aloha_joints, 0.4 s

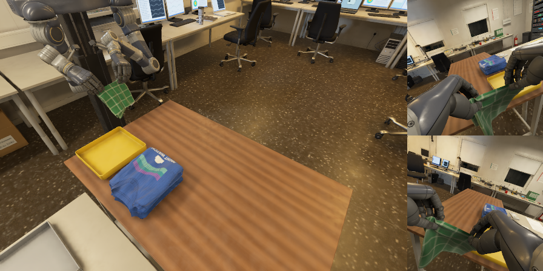R joints 68 -7 -38 144 39 -97 -8, 356 -177 1020, 23 39 -89, 97 2 26, 0, tips 19 41 123, 20 56 125, 4 54 125, -13 50 121, -28 52 109. L joints 4 27 -73 129 -18 -99 73, 351 -69 1017, 24 -39 -89, -97 -1 -26, 0, tips 18 -40 123, 22 -55 126, 4 -54 125, -13 -49 122, -28 -51 109. Torso joints 608. Base. Camera 1292 -529 1514, -46 57 -68, 77 64 1
[0.069, 0.465, -1.276, 2.246, -0.312, -1.729, 1.268, 0.00, 0.018, -0.040, 0.123, 0.022, -0.055, 0.126, 0.004, -0.054, 0.125, -0.013, -0.049, 0.122, -0.028, -0.051, 0.109, 1.187, -0.120, -0.664, 2.520, 0.681, -1.699, -0.131, 0.00, 0.019, 0.041, 0.123, 0.020, 0.056, 0.125, 0.004, 0.054, 0.125, -0.013, 0.050, 0.121, -0.028, 0.052, 0.109, 0.608, 0.000, 0.000, 0.000]

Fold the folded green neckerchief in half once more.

[0.072, 0.465, -1.274, 2.246, -0.309, -1.730, 1.266, 0.00, 0.017, -0.054, 0.118, 0.020, -0.045, 0.121, 0.004, -0.051, 0.123, -0.013, -0.050, 0.122, -0.028, -0.051, 0.109, 1.192, -0.113, -0.660, 2.516, 0.683, -1.697, -0.128, 0.00, 0.017, 0.054, 0.118, 0.020, 0.047, 0.122, 0.004, 0.052, 0.123, -0.013, 0.051, 0.121, -0.028, 0.052, 0.109, 0.608, -0.001, 0.000, 0.000]
